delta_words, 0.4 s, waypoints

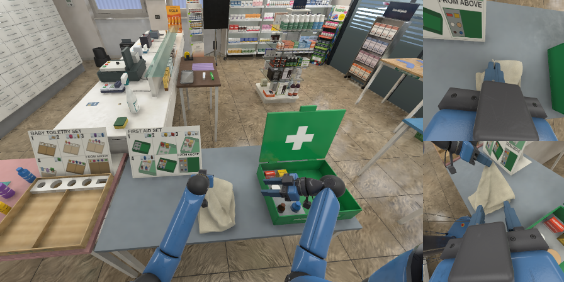R 224 616 382, -78 54 32, 38 1 93, 45. L -32 690 479, 7 75 66, 100 -3 -8, 2. Base. Camera 1649, 0 68 73, 100 0 0

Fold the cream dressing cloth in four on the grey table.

R left 5 up 21 away 11 tipaway 1 ccw 2 tipleft 3 L left 3 up 100 near 2 tipaway 15 cw 6 tipright 2 close 1 B500500500
